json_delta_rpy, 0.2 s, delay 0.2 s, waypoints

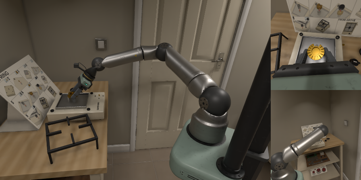R 743 102 108, 45 51 -74, 75 -66 1, 56. Base. Camera 25 686 582, 43 -78 -45, -87 -50 4

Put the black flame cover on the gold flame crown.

{"arm": {"rotation": {"roll": 0.6, "pitch": -0.2, "yaw": -0.2}, "grip": 0.62}}
